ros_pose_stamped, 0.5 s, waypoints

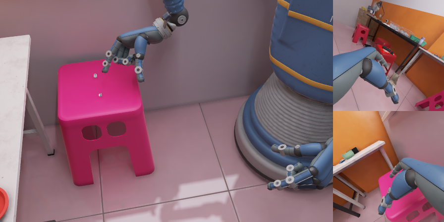R 524 -643 589, 81 18 -56, 19 -98 -5, 91, tips 26 -6 198, 27 152 200, 11 69 120, -18 65 107. L 562 31 540, 31 -82 -48, -95 -32 -6, 91, tips 26 6 198, 27 -152 200, 11 -70 120, -18 -65 106. Camera 1289 95 1573, -53 -37 -76, -56 83 -1
right_pose: {position: {x: 0.5244, y: -0.6428, z: 0.5888}, orientation: {x: -0.881, y: -0.072, z: -0.463, w: 0.065}}
right_gripper: {position: 0.0906}
right_thumb: {thumb_x: 0.0264, thumb_y: -0.0060, thumb_z: 0.1978}
right_index: {index_x: 0.0270, index_y: 0.1516, index_z: 0.2001}
right_middle: {middle_x: 0.0110, middle_y: 0.0695, middle_z: 0.1203}
right_ring: {ring_x: -0.0182, ring_y: 0.0646, ring_z: 0.1066}
left_pose: {position: {x: 0.5618, y: 0.0314, z: 0.5400}, orientation: {x: 0.691, y: -0.514, z: 0.428, w: 0.275}}
left_gripper: {position: 0.0907}
left_thumb: {thumb_x: 0.0265, thumb_y: 0.0059, thumb_z: 0.1979}
left_index: {index_x: 0.0270, index_y: -0.1518, index_z: 0.2000}
left_middle: {middle_x: 0.0110, middle_y: -0.0696, middle_z: 0.1198}
left_ring: {ring_x: -0.0183, ring_y: -0.0647, ring_z: 0.1065}

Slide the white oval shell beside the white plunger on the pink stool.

right_pose: {position: {x: 0.5394, y: -0.6558, z: 0.5790}, orientation: {x: -0.920, y: -0.128, z: -0.369, w: 0.042}}
right_gripper: {position: 0.0671}
right_thumb: {thumb_x: 0.0266, thumb_y: 0.0087, thumb_z: 0.1983}
right_index: {index_x: 0.0262, index_y: 0.1293, index_z: 0.1998}
right_middle: {middle_x: 0.0111, middle_y: 0.0695, middle_z: 0.1201}
right_ring: {ring_x: -0.0179, ring_y: 0.0641, ring_z: 0.1075}
left_pose: {position: {x: 0.5626, y: 0.0317, z: 0.5401}, orientation: {x: 0.690, y: -0.514, z: 0.428, w: 0.275}}
left_gripper: {position: 0.0678}
left_thumb: {thumb_x: 0.0266, thumb_y: -0.0084, thumb_z: 0.1983}
left_index: {index_x: 0.0262, index_y: -0.1294, index_z: 0.1999}
left_middle: {middle_x: 0.0111, middle_y: -0.0693, middle_z: 0.1201}
left_ring: {ring_x: -0.0182, ring_y: -0.0643, ring_z: 0.1074}
